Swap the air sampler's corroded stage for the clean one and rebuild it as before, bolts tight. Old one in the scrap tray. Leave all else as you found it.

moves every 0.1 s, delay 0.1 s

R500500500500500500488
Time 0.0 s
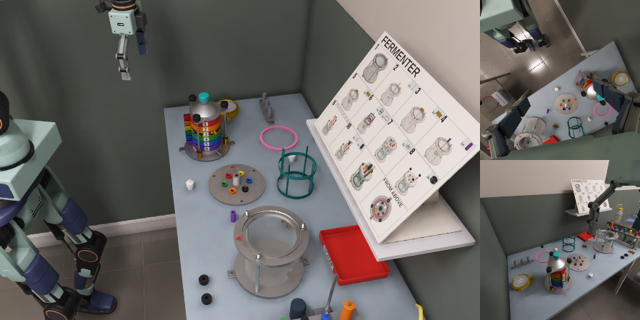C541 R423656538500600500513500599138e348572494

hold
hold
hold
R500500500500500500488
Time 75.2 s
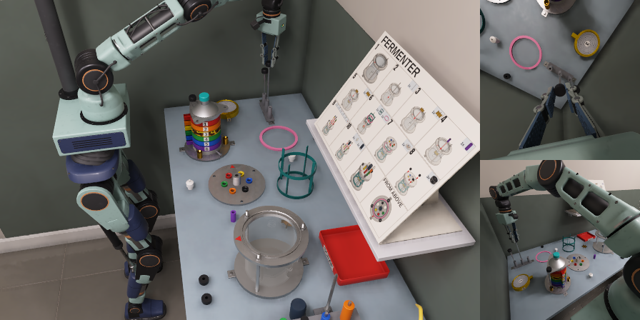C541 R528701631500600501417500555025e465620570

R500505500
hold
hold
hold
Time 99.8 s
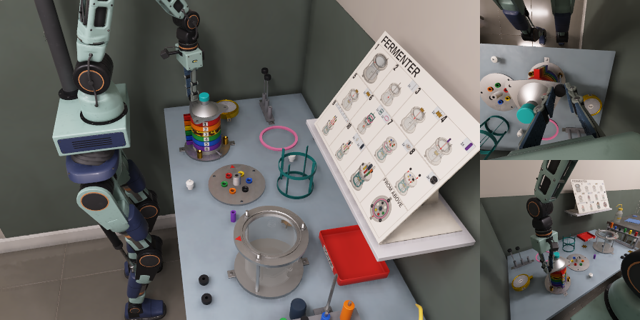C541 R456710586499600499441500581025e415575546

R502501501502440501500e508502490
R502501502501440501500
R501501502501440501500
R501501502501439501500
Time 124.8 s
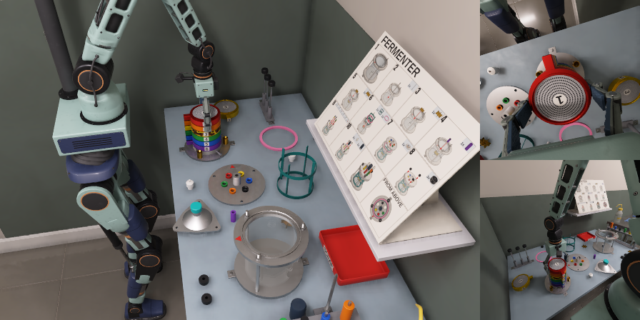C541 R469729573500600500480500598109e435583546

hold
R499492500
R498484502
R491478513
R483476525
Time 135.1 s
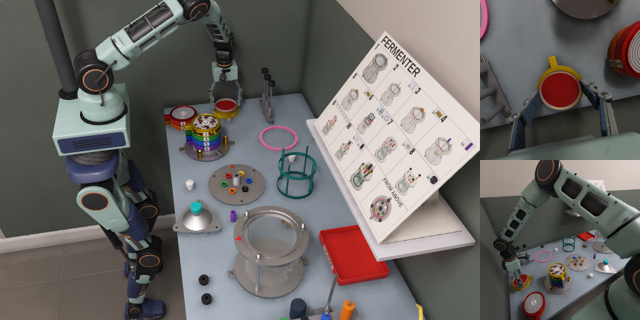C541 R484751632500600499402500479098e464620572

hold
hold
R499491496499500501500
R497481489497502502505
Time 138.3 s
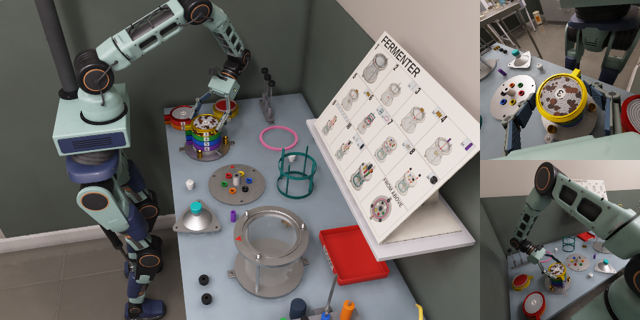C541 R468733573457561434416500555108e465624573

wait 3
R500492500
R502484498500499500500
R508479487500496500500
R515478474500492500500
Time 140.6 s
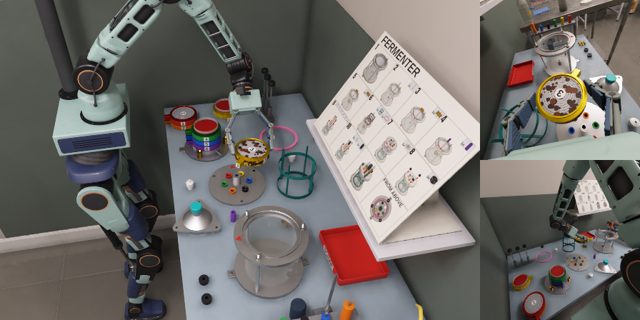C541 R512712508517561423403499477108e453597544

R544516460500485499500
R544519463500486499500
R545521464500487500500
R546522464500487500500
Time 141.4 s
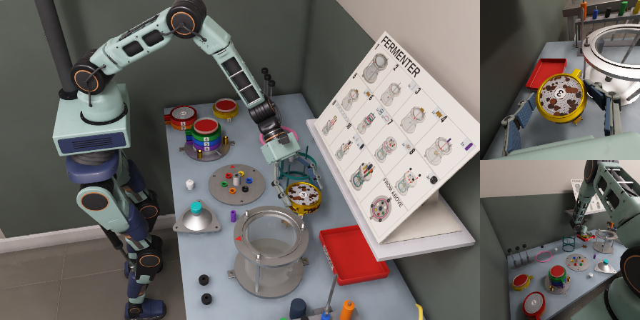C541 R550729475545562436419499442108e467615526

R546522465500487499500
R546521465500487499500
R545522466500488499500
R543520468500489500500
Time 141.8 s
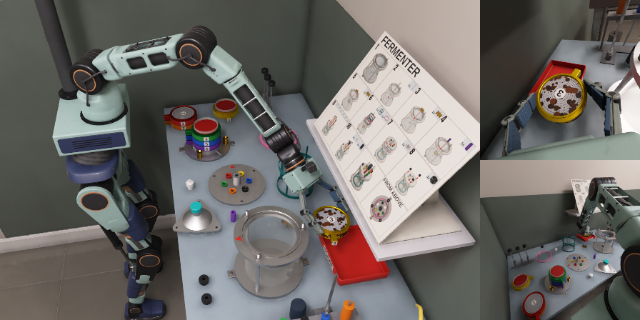C541 R570739459556562445431499428108e472632515

R534515475500491500500
R524509484500494499500
R513503493500497498500
R506500498
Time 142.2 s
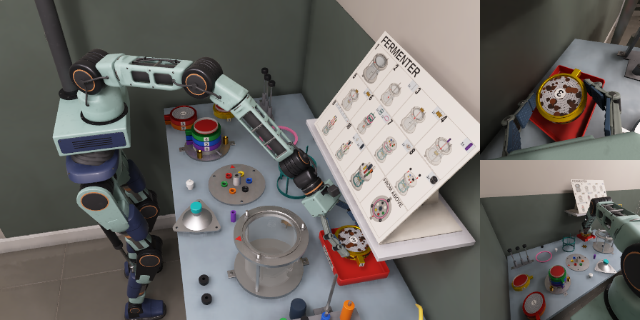C541 R584746448562563453440499420108e475650509

hold
R501499501
hold
hold
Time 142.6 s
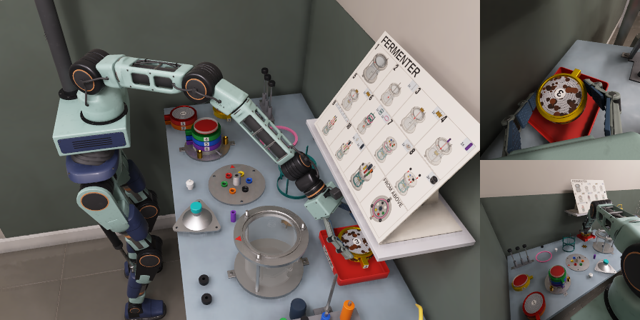C541 R585746448564562454441500419108e475652508

R502503502499498500500
R503508503499497500500
R503514502
R502516501500499499500
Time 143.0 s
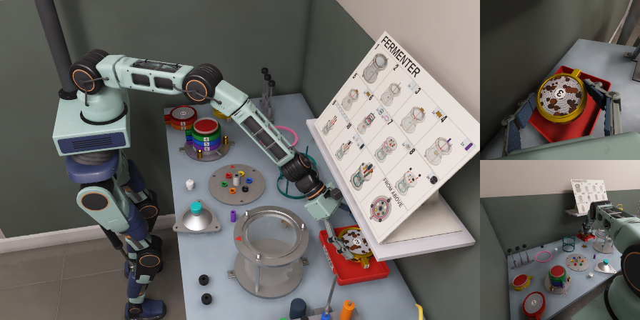C541 R586748448564562455443499418108e475654509

R500515500
R500510499
R500507500
R500506500
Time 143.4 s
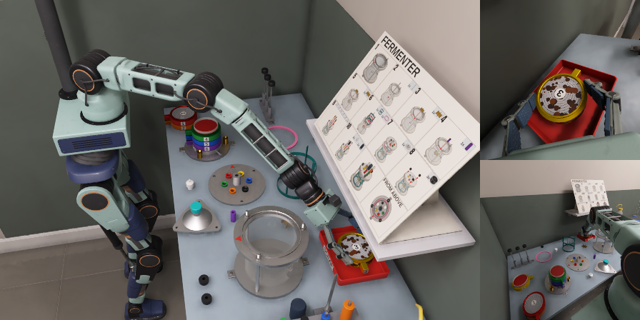C541 R586754448565561455444500417108e475660508

R500503500
R500501500
hold
hold
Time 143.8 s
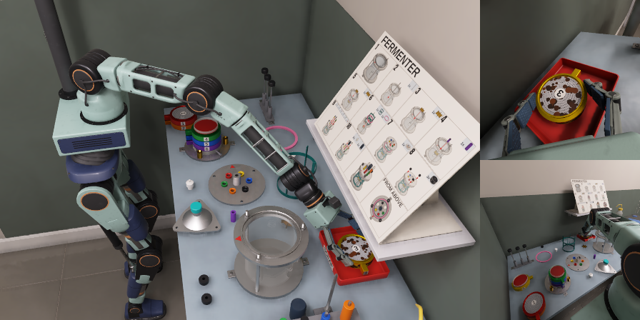C541 R587756449566561456444500417108e475661507

R499501500499500501510
R499501500499500501509
hold
hold
hold
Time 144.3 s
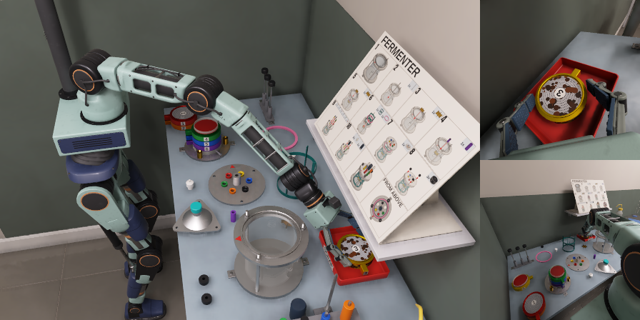C541 R586756448565561455444499417117e475662508

hold
R498490502
R494479505
R484474513502502499500
R475476523503503499500
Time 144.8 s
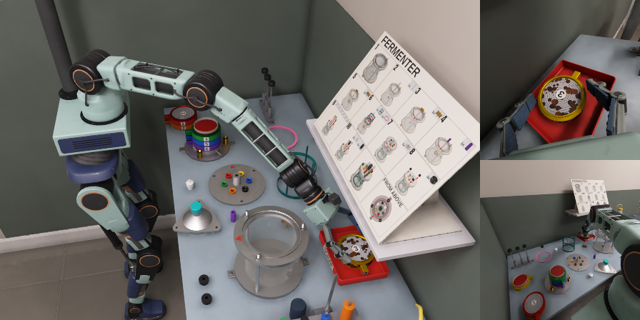C541 R585751450565561455444499417117e475655507

R472474532503502498503
R467473537504503498500
R463472540504504498503
R462472541504504498500e480452503
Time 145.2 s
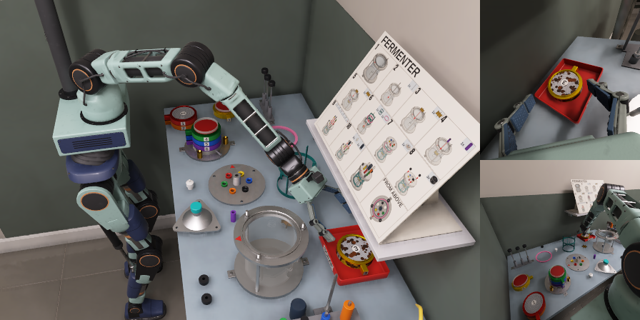C541 R573740462565561455441504419120e469633504

R462473541504504498500
R462473541505504498500
R463475544505505499503
R464477545506506501500
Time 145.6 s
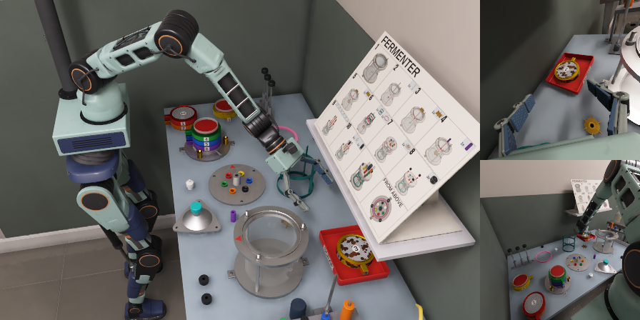C541 R557727480566561456437512423121e460613507

R465481548507506502500
R466484550508506503500
R468489552509507505500e484476524
R470492554510508507500e485481523
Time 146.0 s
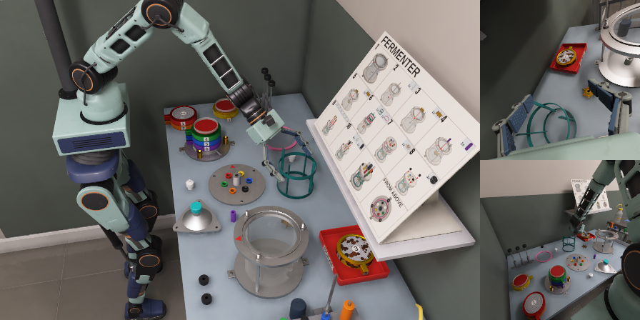C541 R542718501562566457431518429124e452599517

R471495556511508508503e487484522
R473497557511508509500e490488519
R473498559512508510503e493491515
R473498560512507510500e495494511
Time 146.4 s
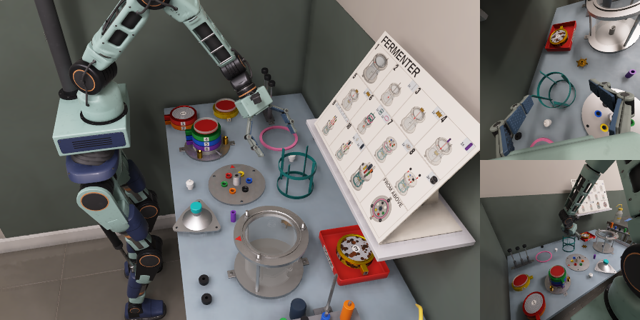C541 R529715525550577461422520440127e446592526

R474498559512507510500e498497508
R474501560512507510500e502501508
R474505560511507510500e506504508
R474508559510506509500e511508509
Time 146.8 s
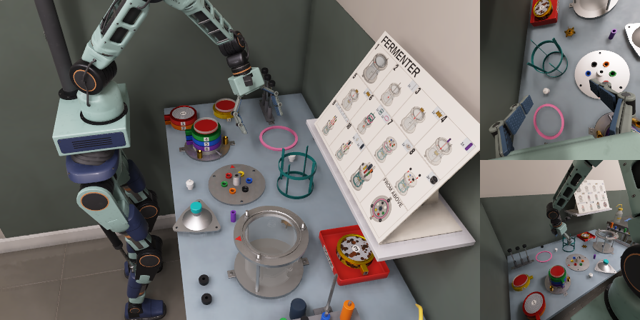C541 R518714550535589471414518452129e445590531

R475512559510505508503
R477516558509505507500
R478520556508505507504
R479523555507505506500
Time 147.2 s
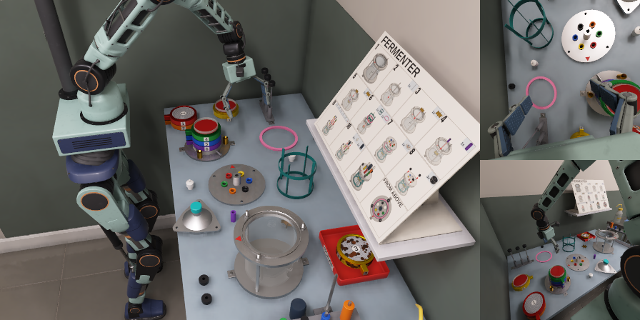C541 R507719575522596481409513462132e450594536

R479526554506505506500
R479527553506504505500e520525523
R479527554506504505500e519526523
R480527553506504505503
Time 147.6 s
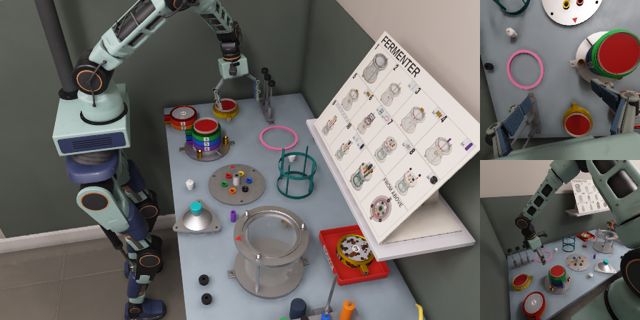C541 R497729599512599488405508470133e459603547

R480527552506504505500
R480527552506504505500
R482523546506504504500
R487517533504503503500
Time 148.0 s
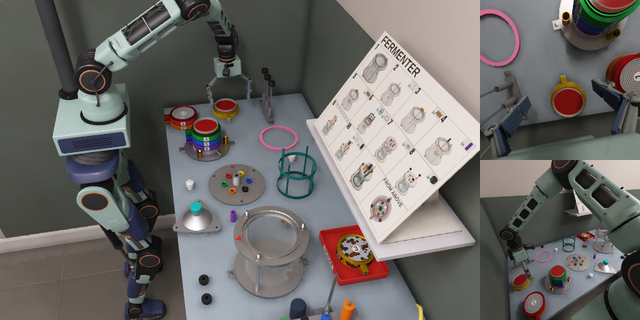C541 R488741622503600495403502477136e466616560

R492510520503501502500
hold
R500500502
hold
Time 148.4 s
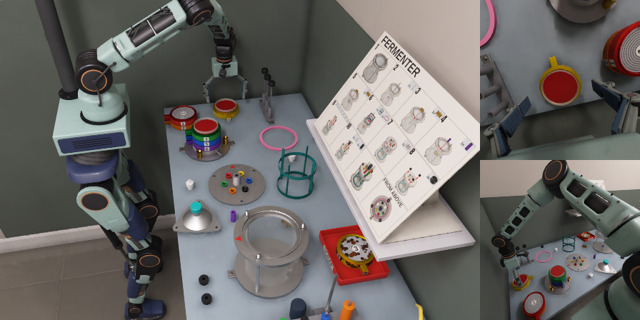C541 R484746632500600499402500479136e467621565

hold
R500506500500500500496
R500513500500500500489
R500520500501500500500
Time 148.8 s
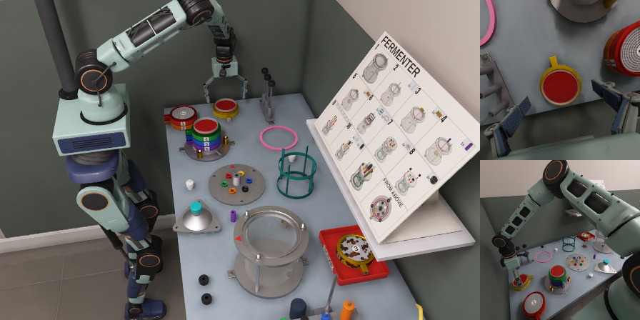C541 R484747632500600499402500479136e467622566

R500523500e506515503
R500520499e506514501
R499515500500500500460e503509503
R500507500500500500460
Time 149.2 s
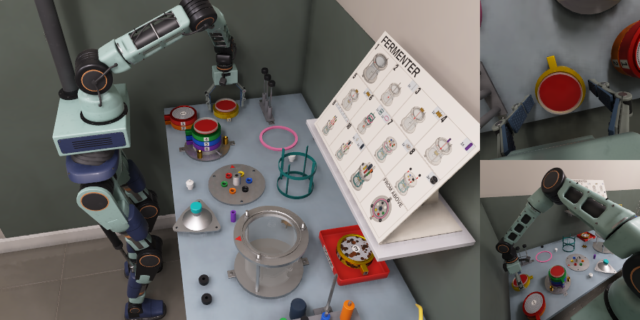C541 R484756632500600500402500479125e469628567

R500502500500500500460
R501500500500500500460
R500500500500500500490
R500500500500500500490
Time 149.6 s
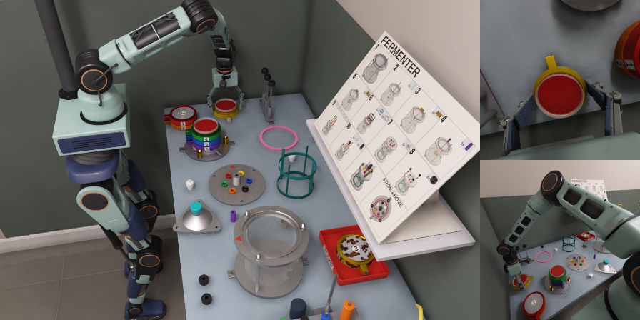C541 R484758632500600500402500479109e470629568

R500500500500500500490
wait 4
R500491500
R499482498500502500500
R497476491500509500500
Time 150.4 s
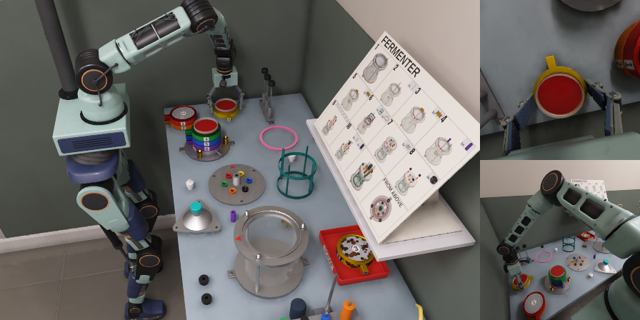C541 R484757632500600500402500479109e469628567

R493473482500517500500
R489468473500525500500
R486464466500531500500
R484462463500534500500e474456475
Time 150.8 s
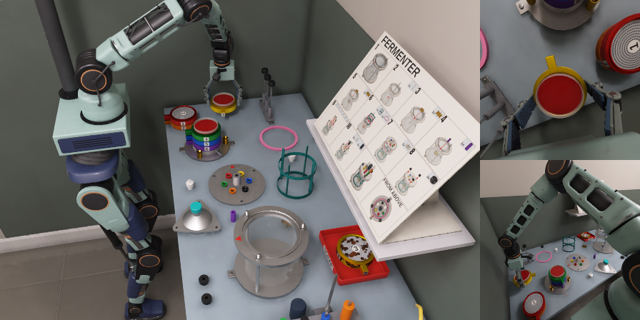C541 R482745624500600501400500503109e464615562

R485462462499535501500
R487468463499532501500
R490476466500527501500
R493485475500519501500
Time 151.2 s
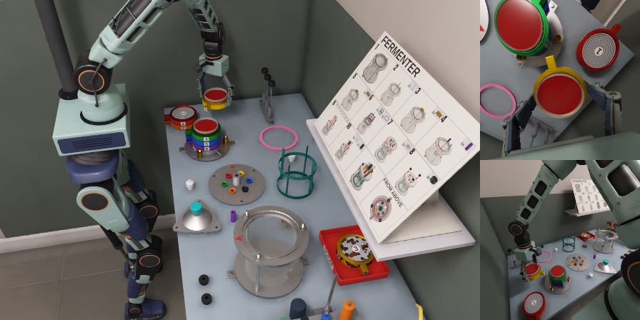C541 R475730608501600501414500551109e452596551

R497492483499512501500
R498495485499510500500
R497495481500513500500
R494496468500520500500
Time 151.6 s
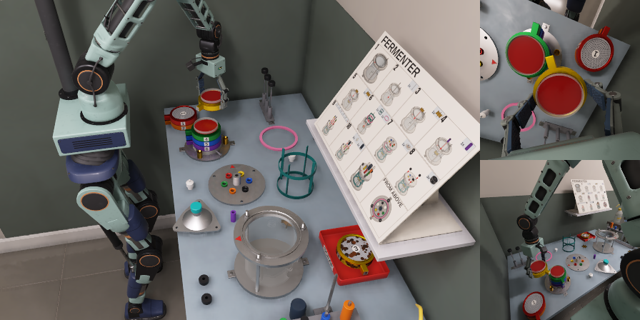C541 R473725599500600501428500570109e445590547

R492498458500527500500
R490501453500529500500
R490504456499527500500
R493504468499520501500
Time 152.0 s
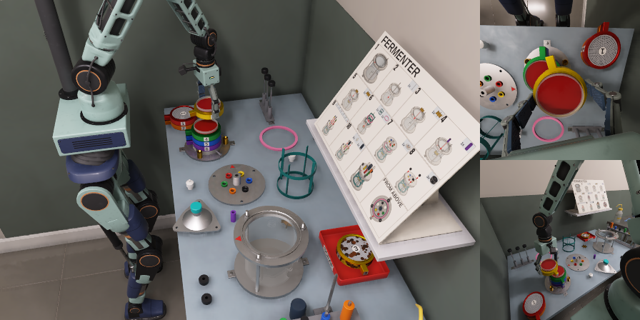C541 R470725582501600501458499591109e437584541

R496502480499513501500
R498501490499506500500
R499500498
hold
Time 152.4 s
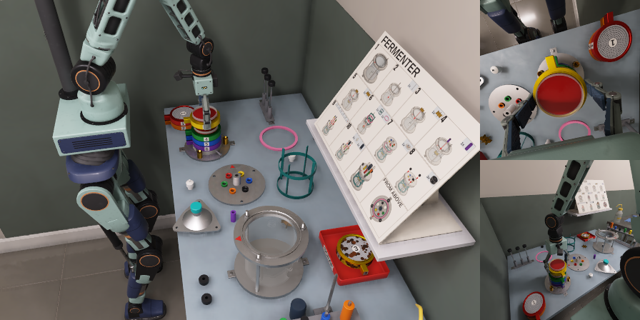C541 R468726572500600500479500598109e434582539

hold
R500506501
R500514502e515508501
R501516502e517510502
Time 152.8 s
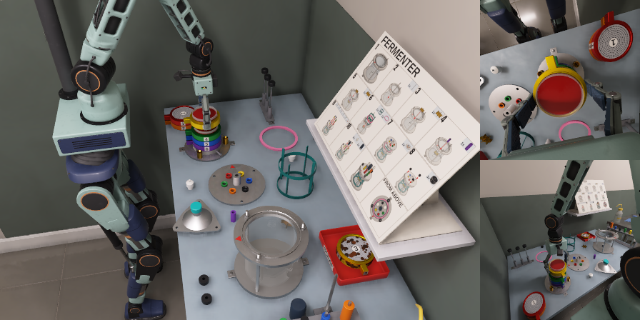C541 R468727572500600500479500598109e435582540

R501514501501500500500e513508504
R500511501e509506505
R499508500500500500500e506505504
R500503500e502502502
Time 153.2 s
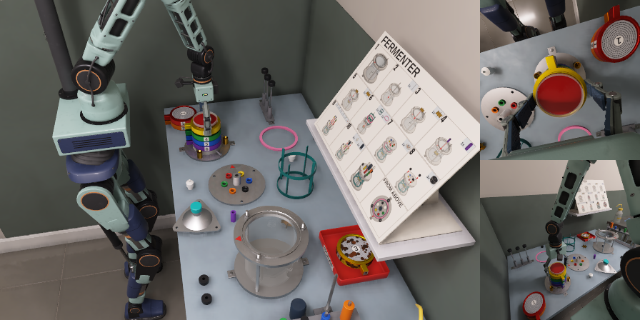C541 R468734573500600501479499598109e441586542

Re500501501
R500500500
hold
R500500500500500500514
hold
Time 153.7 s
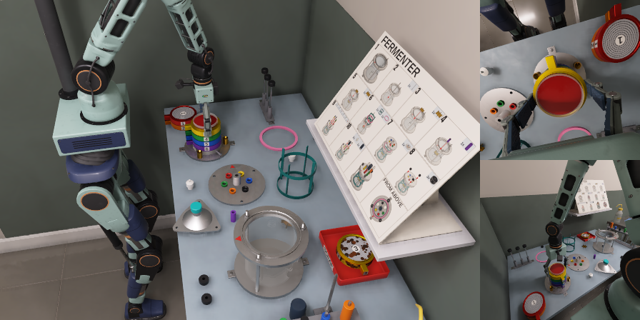C541 R468735573500600501479499598109e441587542

hold
hold
hold
hold
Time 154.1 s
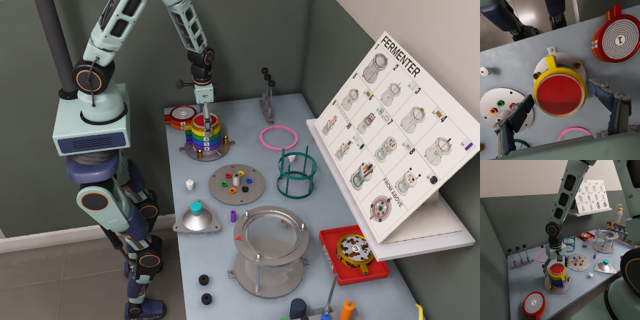C541 R468735573500600501479499598123e442587542

R500492500
R499482500
R496475502500500500503
R494475506500501500504
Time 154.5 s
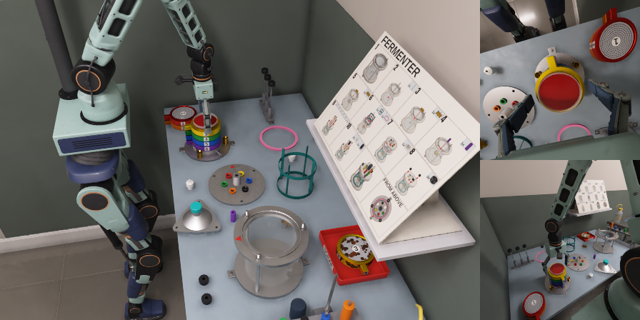C541 R468730573500600501479499598123e438585540

R493481508
R491489511500500501503
R485495522500500501500
R477498535
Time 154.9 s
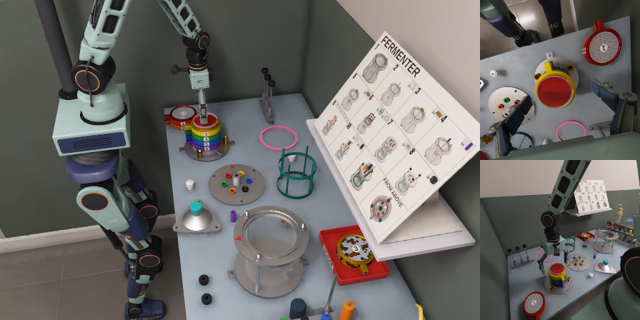C541 R464722578500600501480499598130e430580540

R471501543
R470504545500500500504
R472512544
R474522542
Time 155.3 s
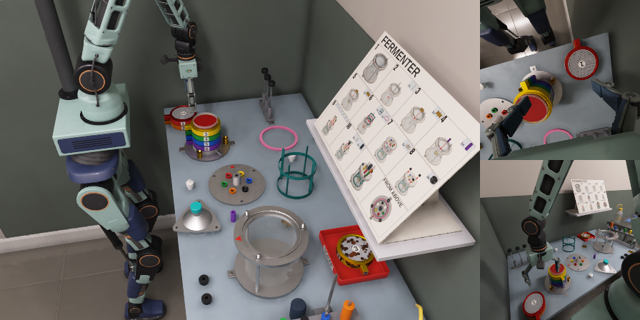C541 R452723596500600500480500598134e429580550

R477533536501501500500
R482537528
R488532519e511520534
R493522511e507515522
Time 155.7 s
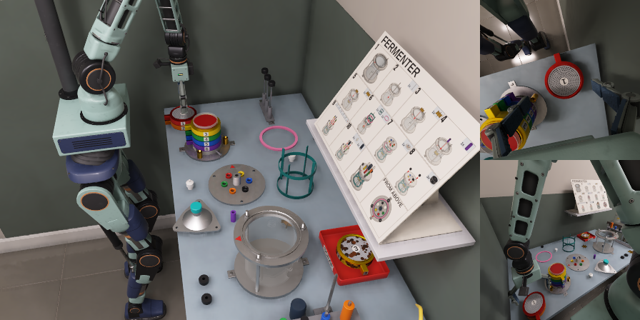C541 R442738610500600500481500598134e434588569

R497510505
hold
R500500500
hold
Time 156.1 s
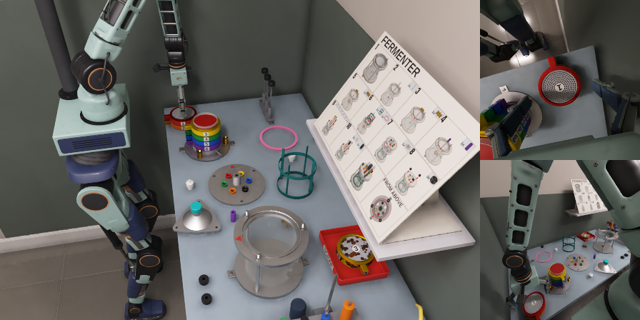C541 R441742612500600501481499598134e436592575

hold
hold
R501509500500500500497
R501520500499499500490
R501529499
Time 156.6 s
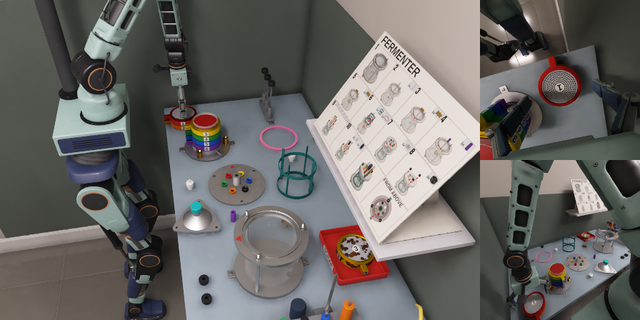C541 R441743612500600501481499598134e437593576

R501532499
R500528499
R500519500
R500509500500500499460
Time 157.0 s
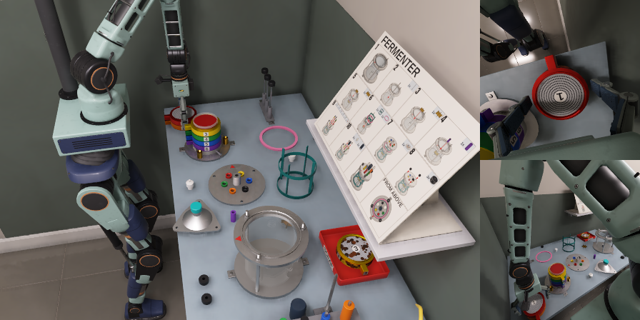C541 R441756612499600500480500598127e439602586

R500503500500500499460
R500500500500500499460
R500500500500500500460
R500500500500500500490
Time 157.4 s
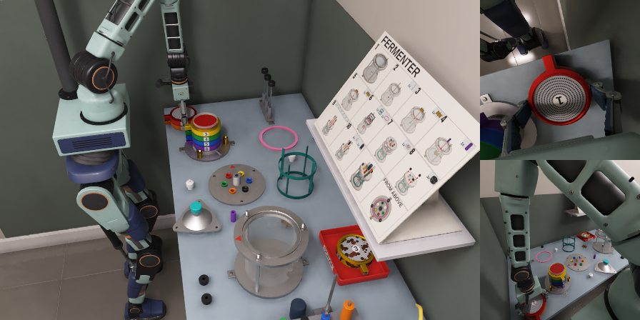C541 R441758612500600500480500598110e438603590

R500500500500500500490
R500500500500500500490
hold
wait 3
R500491500
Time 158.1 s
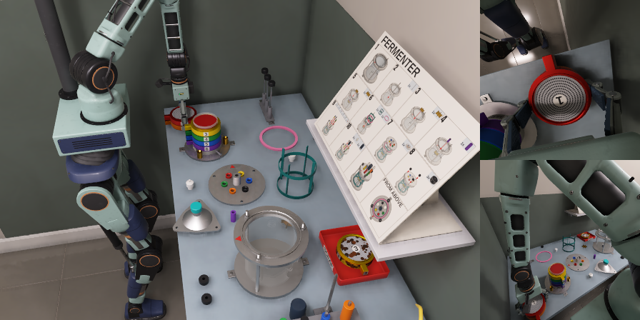C541 R441758612500600500480500598109e438603590

R501481498
R504468493
R507457486
R510449480
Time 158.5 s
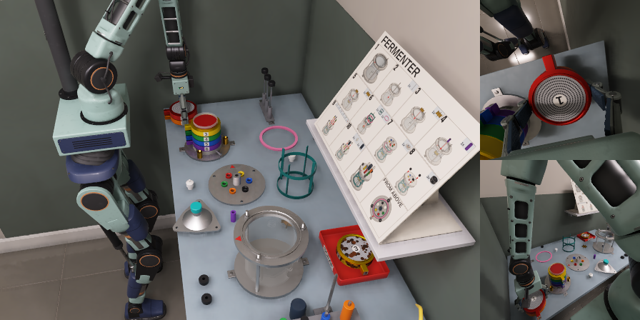C541 R443748610501600500480500598109e437597583

R512446476500500501500e492469437
R515447473
R518451471
R518466472
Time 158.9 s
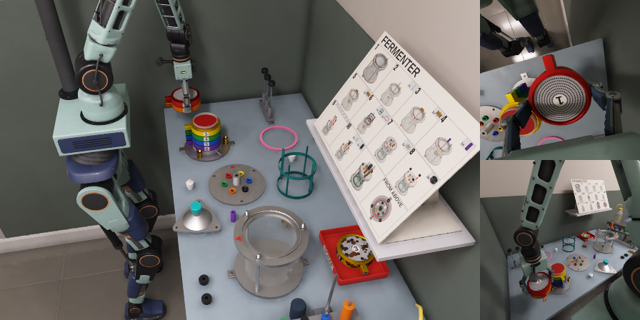C541 R449726599501600500480500598109e432583557

R518481473
R516491478
R515495481
R522499472
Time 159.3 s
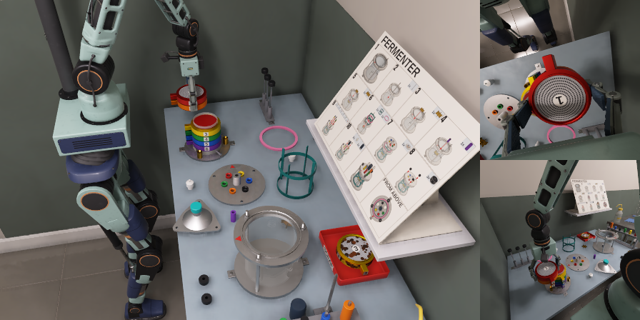C541 R456718589500600500480500598109e425578545

R530502462
R527504465
R519504476499500500500
R509501489
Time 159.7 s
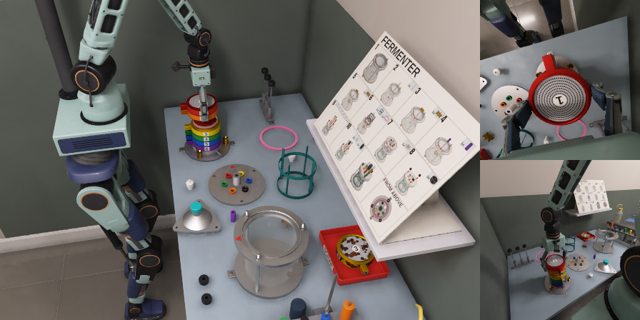C541 R467720575500600500480499598109e428579539

hold
hold
R500499501
R500500501
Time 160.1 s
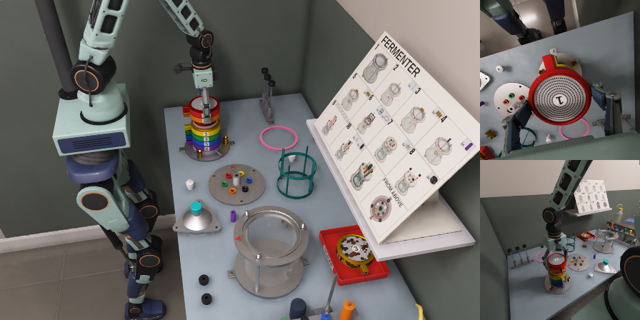C541 R468720573500600499480501598109e429580538

R500506500
R500513500
R500516500
R500514500
